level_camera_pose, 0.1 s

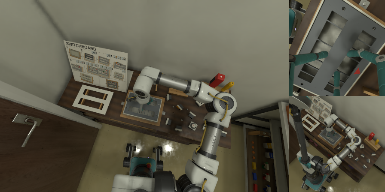R -10 807 243, 0 100 0, 24 1 97, 48, tips 0 -29 198, 27 16 199, -27 16 199. Base. Camera 861, 0 93 36, 100 0 0
R497702311500600500524501597048t500500500i500500500m500500500 B500500500

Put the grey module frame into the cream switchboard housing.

R498702311501600501524499597034t500526492i466480486m535482487
